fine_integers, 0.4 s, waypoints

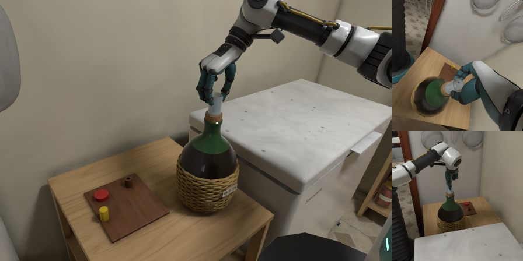R 402 -433 350, 0 1 -100, 43 90 1, 27, tips 14 25 124, 23 67 125, 6 66 125, -10 43 56, -22 42 51. Base. Camera 146 148 608, 41 -77 -49, -86 -50 7
40226,-43276,35017,-6999,-30615,-132,2701,1407,2464,12412,2339,6680,12515,620,6649,12492,-992,4331,5571,-2172,4157,5101,0,0,0

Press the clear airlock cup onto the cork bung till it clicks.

40222,-43319,33804,-6962,-30544,-132,1249,1854,6028,11020,2129,4852,11922,564,4983,11854,-1003,4359,5548,-2125,4110,5172,5,5,0
